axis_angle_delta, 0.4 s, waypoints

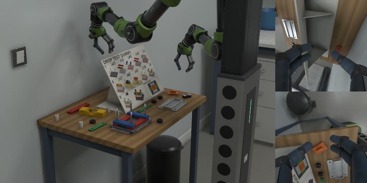R 347 -406 137, 0 1 -100, -100 6 0, 38, tips 0 -28 145, 12 27 146, -12 27 146. L 648 -55 281, -31 -20 -93, 95 -2 -31, 41, tips 0 30 145, 12 -29 146, -12 -28 146. Base. Camera -677 1771 848, 49 -80 -34, -85 -52 0

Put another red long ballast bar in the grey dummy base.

right position: 0.0 0.0 0.0; rotation: -0.99 0.09 -0.05 0.1; gripper: 3.7; thumb: 0.0 0.1 0.0; index: 0.0 0.0 0.0; middle: 0.0 0.0 0.0
left position: 3.7 12.8 -6.0; rotation: 0.43 -0.90 -0.07 19.5; gripper: 4.2; thumb: 0.0 0.0 0.0; index: 0.0 0.0 0.0; middle: 0.0 0.0 0.0
base: 0.0 0.0 0.0
